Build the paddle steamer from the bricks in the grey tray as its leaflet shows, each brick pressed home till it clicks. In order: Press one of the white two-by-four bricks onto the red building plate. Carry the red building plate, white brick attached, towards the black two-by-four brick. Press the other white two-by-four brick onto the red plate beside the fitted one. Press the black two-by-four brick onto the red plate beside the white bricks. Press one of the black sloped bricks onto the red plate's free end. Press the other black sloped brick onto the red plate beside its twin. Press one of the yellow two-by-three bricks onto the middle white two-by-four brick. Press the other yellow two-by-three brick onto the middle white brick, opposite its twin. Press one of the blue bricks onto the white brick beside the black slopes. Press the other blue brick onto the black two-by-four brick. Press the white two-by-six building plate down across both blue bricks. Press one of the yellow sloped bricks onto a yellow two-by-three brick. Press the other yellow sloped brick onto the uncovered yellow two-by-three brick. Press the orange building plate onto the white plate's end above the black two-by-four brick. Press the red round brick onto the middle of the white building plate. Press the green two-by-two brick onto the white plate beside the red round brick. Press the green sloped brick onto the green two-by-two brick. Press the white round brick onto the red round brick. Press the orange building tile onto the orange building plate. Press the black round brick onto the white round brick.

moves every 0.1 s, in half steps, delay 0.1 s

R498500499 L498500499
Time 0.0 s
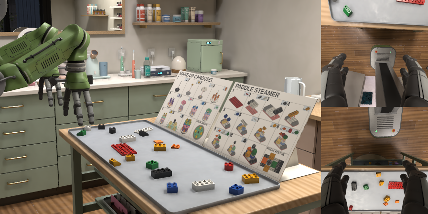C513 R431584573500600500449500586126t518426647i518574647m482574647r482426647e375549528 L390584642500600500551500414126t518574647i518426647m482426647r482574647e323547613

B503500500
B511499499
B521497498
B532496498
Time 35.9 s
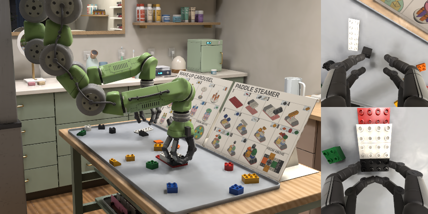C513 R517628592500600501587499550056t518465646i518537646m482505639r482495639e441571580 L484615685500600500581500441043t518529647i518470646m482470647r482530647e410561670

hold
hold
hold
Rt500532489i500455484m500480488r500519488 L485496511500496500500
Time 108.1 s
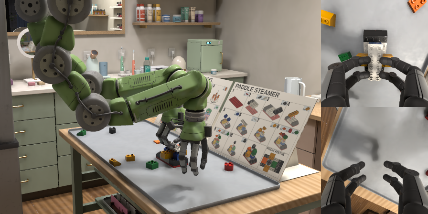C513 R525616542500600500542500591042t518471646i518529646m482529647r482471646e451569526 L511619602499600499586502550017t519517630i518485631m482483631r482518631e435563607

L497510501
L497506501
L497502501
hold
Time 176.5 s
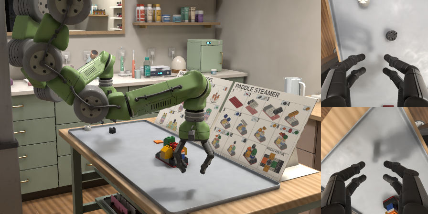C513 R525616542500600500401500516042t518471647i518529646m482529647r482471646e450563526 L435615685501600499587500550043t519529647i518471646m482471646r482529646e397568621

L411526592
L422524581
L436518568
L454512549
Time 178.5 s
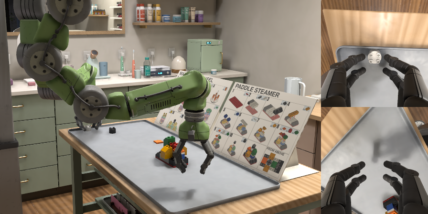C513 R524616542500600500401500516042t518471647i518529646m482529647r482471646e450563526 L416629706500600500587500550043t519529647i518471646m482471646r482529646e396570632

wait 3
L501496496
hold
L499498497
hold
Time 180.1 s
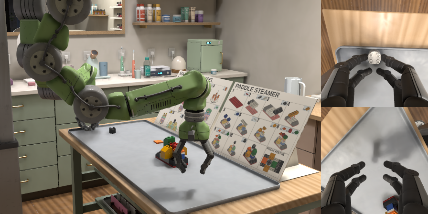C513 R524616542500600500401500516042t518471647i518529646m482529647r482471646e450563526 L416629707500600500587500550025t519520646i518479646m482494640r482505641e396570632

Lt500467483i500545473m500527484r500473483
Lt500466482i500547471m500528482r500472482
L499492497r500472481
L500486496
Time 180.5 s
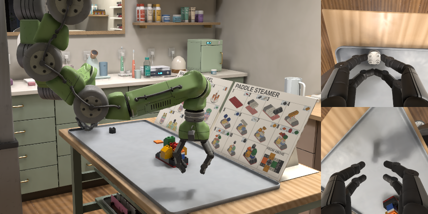C513 R524616543500600500401500516042t518471647i518529646m482529647r482471646e450563526 L416629707500600500587500550024t519519646i518479646m482495640r482505641e396570632

L510476485t500468483i500545473m500527483r500473482
L523468473t500468484i500544474m500526484r500474483
L542458452
L558450432t499469484i500543475m500525484r500475484
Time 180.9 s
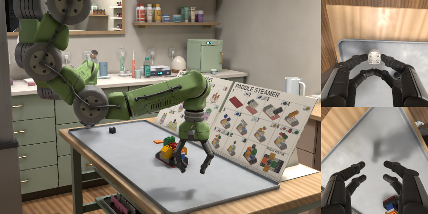C513 R524616543500600500401500516042t518471647i518529646m482529647r482471646e450563526 L421622701500600500587500550024t519519646i518479646m482495641r482505641e396569628

L572456418t499470485i500543476
L579468410t500470485i500542476m500524485r500476485
L583474405i500542477m500523485
L585474406
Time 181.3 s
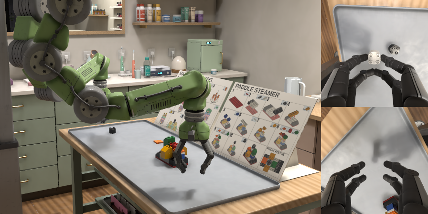C513 R524616542500600500401500516042t518471647i518529646m482529647r482471646e450563526 L437615683500600501587500550025t518519646i518479646m482495641r482505641e396569619

L584476408
L582478407
L583476405t500471486i500541477m500523486r500477486
L583476405
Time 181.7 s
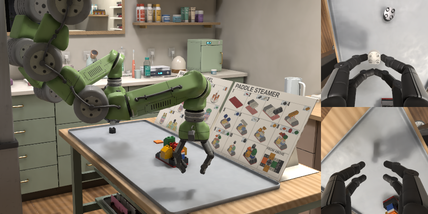C513 R524616542500600500401500516042t518471647i518529646m482529647r482471646e450563526 L455610663500600501587500550025t519519646i518479646m482495641r482505641e398568616

L583478405
L582480407
L584482408
L585482406
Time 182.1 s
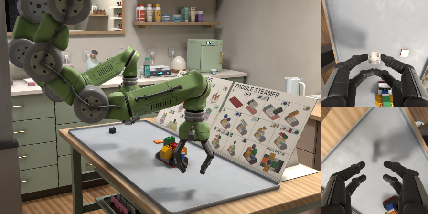C513 R524616542500600500401500516042t518471647i518529646m482529647r482471646e450563526 L473605644500600501587500550025t519519646i518479646m482495641r482505641e405567616

L585482406498498499500
L583482405
L582484407
L583486405
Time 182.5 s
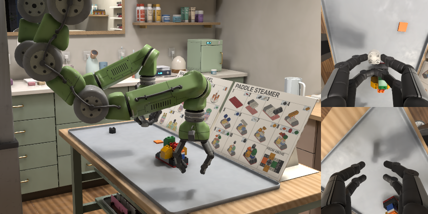C513 R525616542500600500401500516042t518471647i518529646m482529647r482471646e450563526 L488602627499600501586500550025t519519646i518479646m482495641r482505641e415565615

L582490407
L582496409
L571508420
L559516435
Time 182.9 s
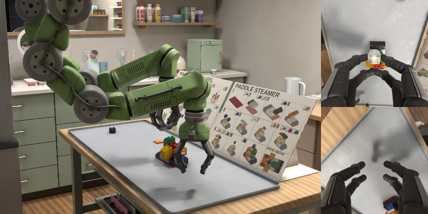C513 R525616542500600500401500516042t518471647i518529646m482529647r482471646e449563526 L508602605499600501586501550025t519519646i518479646m482495641r482505641e434561608

L541516454
L524510471
L509504486
hold
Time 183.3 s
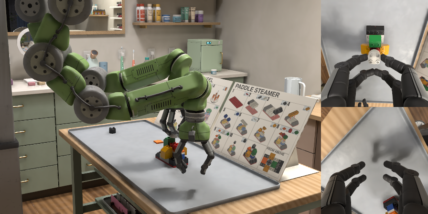C513 R525616542500600500401500516042t518471647i518529646m482529647r482471646e449563526 L514605598499600500586500550025t519519646i518479646m482495641r482505641e439559605

Le495490502
hold
hold
L499502504
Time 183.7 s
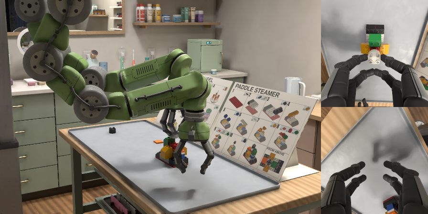C513 R525616542500600500401500516042t518471647i518529646m482529647r482471646e449563526 L514605598500600500586500550025t519519646i518479646m482495641r482505641e439558605

L498508506
L499514504
L497518501
L497516503
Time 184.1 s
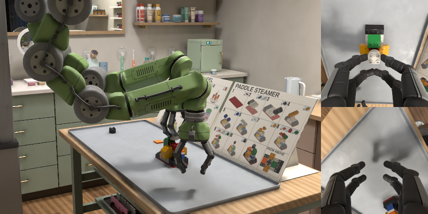C513 R525616542500600500401500516042t518471647i518529646m482529647r482471646e449563526 L514607599500600500586500550025t519519646i518479646m482495641r482505641e439559605

L495512502
L497508503
L495508502
L497506503
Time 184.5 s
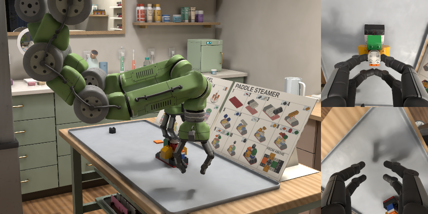C513 R525616542500600500401500516042t518471647i518529646m482529647r482471646e449563526 L514610599500600500586500550025t519519646i518479646m482495641r482505641e438560606

L497506503
hold
Lt500472487m500522487
hold
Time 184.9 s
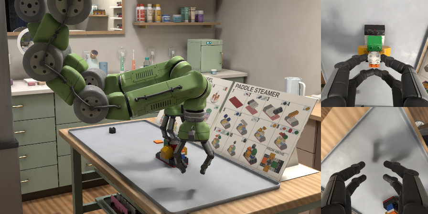C513 R525616542500600500401500516042t518471647i518529646m482529647r482471646e449563526 L514611599500600500586500550025t519519646i518479646m482495641r482505641e438560606

hold
L497504501
L497508501
L497512501
L497516501i501540478r500478486
L497518501i501540478m500521487
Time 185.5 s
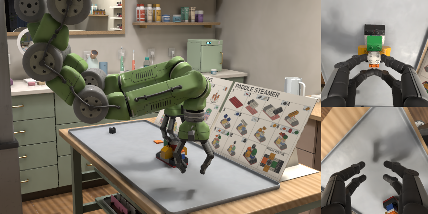C513 R524616542500600500401500516042t518471647i518529646m482529647r482471646e450563526 L514612599500600500586500550025t519519646i518478646m482495641r482505641e438560606

L497518501t499473488i501540478r500478487
Li501540479
Lt500473487
L496510500
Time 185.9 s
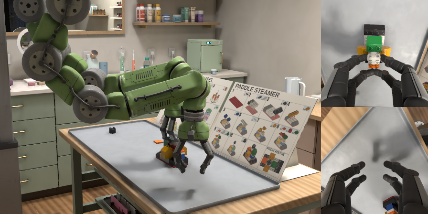C513 R524616542500600500401500516042t518471647i518529646m482529647r482471646e450563526 L514612599500600501586500551025t518518646i518478646m482495641r482505641e438560606

L496506500498500499500
L496506500
hold
hold
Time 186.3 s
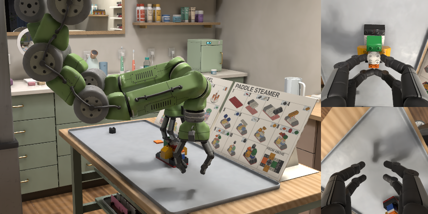C513 R525616542500600500401500516042t518471647i518529646m482529647r482471646e450563526 L514612599500600500586500551025t519519646i518478646m482495641r482505641e438561606

L496504500t500485494i500522492m500512494r500488494
Lt500499500i500501500m500501500r500499500
L497504501t500501500i500499500m500499500r500501500
L496502500t500501500i500499500m500499500r500501500
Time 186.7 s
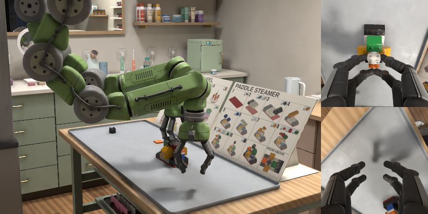C513 R525616542500600500401500516042t518471647i518529646m482529647r482471646e450563526 L514612599500600500586500551027t519520646i518476646m482494642r482506642e438561606

L496494500t500502500i500499500m500499500r500501500
L496484500t500502500i500498500m500498500r500502500
L497470501t500509500i500492500m500485502r500515502
L497464501i500493500m500482503r500518503
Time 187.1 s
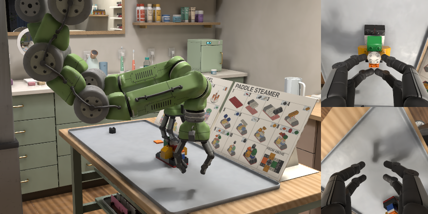C513 R525616542500600500401500516042t518471647i518529646m482529647r482471646e449563526 L514609599500600500586500551036t519524646i518473646m482489642r482511643e438560606

L497468501t500505500i500497500m500484503r500516503
L498476499i500501500m500490502r500510502
L498486499
L497494501m500497501r500503501
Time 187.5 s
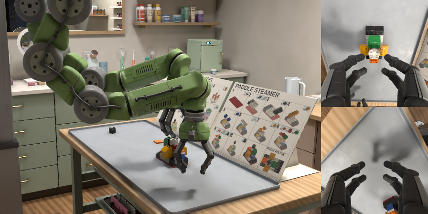C513 R525616542500600500401500516042t518471647i518529646m482529647r482471646e449563526 L514604599501600500586500551044t519530646i518470646m482473646r482527646e439559606

hold
hold
Lr500501500
hold
hold
L495500502
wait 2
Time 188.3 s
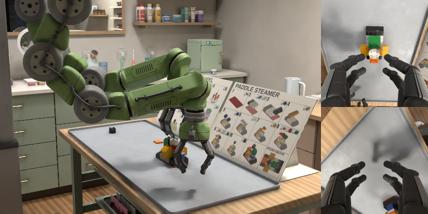C513 R525616542500600500401500516042t518471647i518529646m482529647r482471646e449563526 L513604600500600500586500551043t519530646i518470646m482471646r482529646e438559606

hold
B503503500
B512512501
B522523502
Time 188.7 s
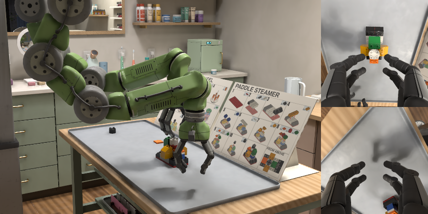C513 R525616544500600501401500516042t518471647i518529646m482529647r482471646e450563528 L514604601500600500586499551043t519530646i518470646m482471646r482529646e439559608

B529529503
B528528503
B520521502
hold
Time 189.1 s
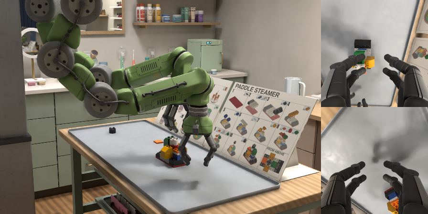C513 R530616563500600499401500515042t518471647i518529646m482529647r482471646e455563544 L519605621500600499586501552043t519530646i518470646m482471646r482529646e443559624

hold
L491490475
hold
hold
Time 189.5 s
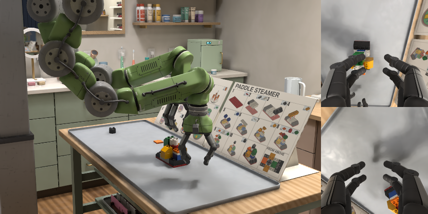C513 R528615559501600501401500515042t518471647i518529646m482529647r482471646e454563544 L517603616501600501586499551043t519530646i518470646m482471646r482529646e442559623

hold
hold
hold
hold
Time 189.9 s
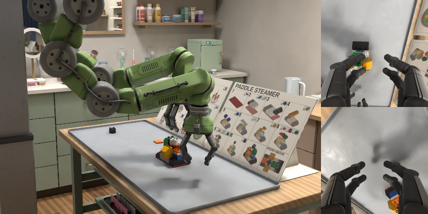C513 R530616562500600499401500515042t518471647i518529646m482529647r482471646e455563544 L518605620500600499586500551043t519530646i518470646m482471646r482529646e443559624

hold
hold
Rt500496501i500504501m500504501r500496501
Rt500484503i500516503m500516503r500483503
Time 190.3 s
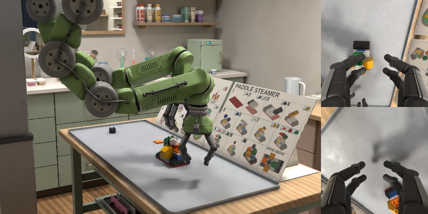C513 R529616560500600500401500515043t518470647i518530647m482530647r482471647e454563544 L518604618500600500586500551043t519530646i518470646m482471646r482529646e443559624

Rt500469503i500532503m500532503r500468503
Rt500464499i500538499m500538499r500462499
Ri500529497m500529497r500471497
Rt500484496m500516496
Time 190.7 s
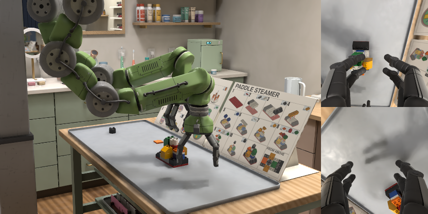C513 R530616561500600500401500515119t518433648i518568648m482568649r482432648e454563544 L518604619500600500586500551043t519530646i518470646m482471646r482529646e443559624

hold
hold
Rt501500500
Rt501503500i500499499m500499500r500501499
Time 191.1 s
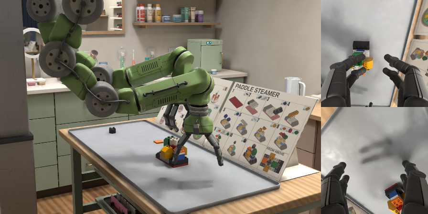C513 R529616561500600500401500515126t518425646i518574647m482574646r482427647e454563544 L518604618500600500586500551043t519530646i518470646m482471646r482529646e443559624

R495494513500498500500t500512500i500494499m500493500r500506499 L489496511500496500500
R489488528500494500500t500513500i500489500m500488500r500511500 L477492525500488500500
R480478552500490500500t500511500i500488500m500488500r500512500 L459490544500478500500
R473468575500488500500t500507500i500488500m500489500r500512500 L442492565500470500500
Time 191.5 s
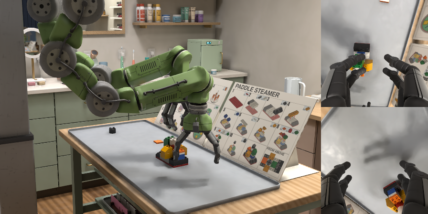C513 R528614567500600500401500511107t519439647i518563647m482562647r482437647e454562545 L514603623500600500581500559043t519530646i518470646m482471646r482529646e439560626

R467462596500484500500t500505500i500489500m500489500r500512500 L429498582500464500500
R463460610500480500500t500504500i500489500m500489500r500512500 L421506593500458500500
R463458617500480500500t500505500i500488500m500489500r500512500 L415514598500454500500
R462458614502480501500t500506500i500488496m500489496r500512495 L414518599499454502500
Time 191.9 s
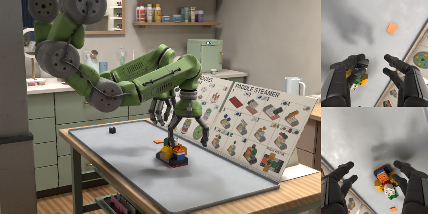C513 R521605589501600499400501498087t519446647i518549647m482549647r482452647e456559550 L498604642502600499560499580043t519530646i518470646m482471646r482529646e425566632

R462470614502480501500t500508500i500488491m500488492r500512490 L415520598501454503500
R464484615502480501500t500508499i500488485m500487486r500513485 L416520598501454503500
R464504615502478501500t500509496i500489488m500488488r500511489 L416522598501454503500
R463522612502478501500t500509492i500497493m500497493r500503493 L416524598502454501500
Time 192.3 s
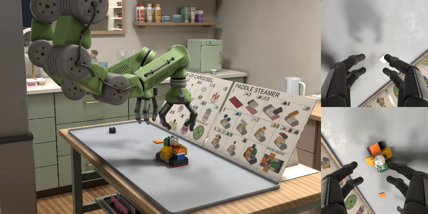C513 R513602614501600499402500482060t519456645i518532633m482532634r482469633e461557560 L480608663501600499530500595043t519530646i518470646m482471646r482529646e412570635

R463542612502480501500t500509489i500497498m500497497r500503498 L415528598502454501500
R464556615502480501500t500512488i500498499 L413528597501454503500
R464566615503480499500t500511496i500495498m500495498r500507498 L415530598501454503500
R464570613504480500500t500496503i500499499m500499499r500501500 L416532598502454501500
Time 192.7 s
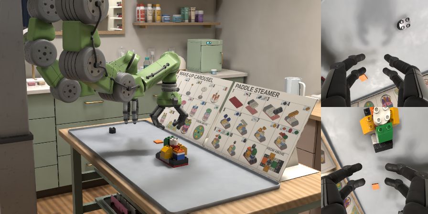C513 R505613638500600498405500468042t518470633i518529630m482529631r482472630e464558574 L463614683501600499497501600043t519530646i518470646m482471646r482529646e405572636

R467564601504482500500t500496500m500499500 L425528589502458501500
R473554586504484500500t500500496i500501501 L435524573502464501500
R480540561504488500500t500505495 L452516552502474501500
R489526539t500505498i500493498m500493498r500507498 L468510533501484503500
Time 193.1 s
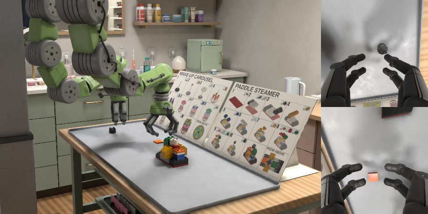C513 R499625657500600499410500457044t518469632i518529631m482528631r482472630e465556588 L449620700501600499471501596043t519530646i518470646m482471646r482529646e403574639

R495514517503498499500t500498500i500499500m500501500r500499500 L483504517501492503500
R499504504502498501500t500501499i500501500m500502500 L494500504502496501500
Rt500501499i500503501
hold
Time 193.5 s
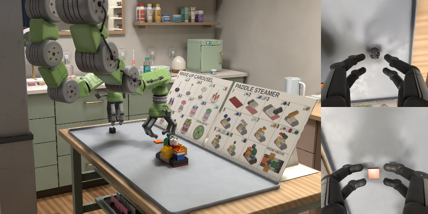C513 R498627660500600499411500455041t518471631i518528630m482528630r482472630e466555590 L447620702500600500467500595043t519530646i518470646m482471646r482529646e403574640

hold
hold
hold
hold
hold
L499498497
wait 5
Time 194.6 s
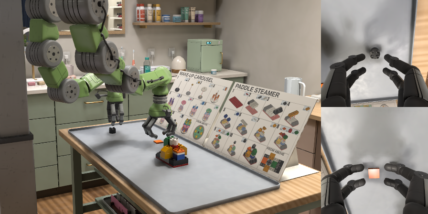C513 R498627660500600500411500455040t518471630i518528630m482529630r482471630e466555590 L447620702500600500468500595043t519530646i518470646m482471646r482529646e403574640

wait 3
R499506497
R499518497
R499524497
R499524497
R501518498
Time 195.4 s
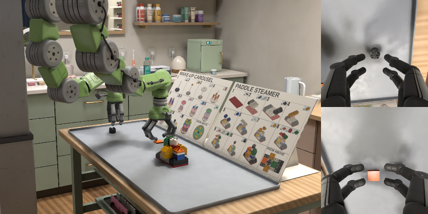C513 R498631660500600500411500455040t518471630i518528630m482529630r482471630e466555591 L447620702500600500468500595043t519530646i518470646m482471646r482529646e403574640

R500514496
hold
R499502497
hold
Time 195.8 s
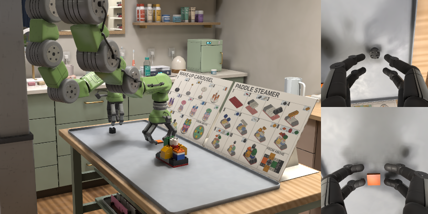C513 R498634660500600500411500455040t518471630i518528630m482529630r482471630e466555591 L447620702500600500468500595043t519530646i518470646m482471646r482529646e403574640

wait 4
R501496496 L501498496
hold
hold
hold
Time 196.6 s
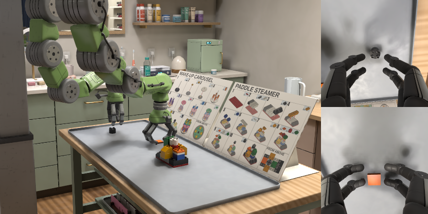C513 R499633660500600500411500455040t518471630i518528630m482529630r482471630e466555591 L447620702500600500468500595043t519530646i518470646m482471646r482529646e403574640

R498504499t500506500i500496500m500496500r500504500
R499508502t500507500i500495500m500495500r500505500
R499504502r500505500
R498500499i500495500m500495500r500505500
Ri500495500m500495500r500505500
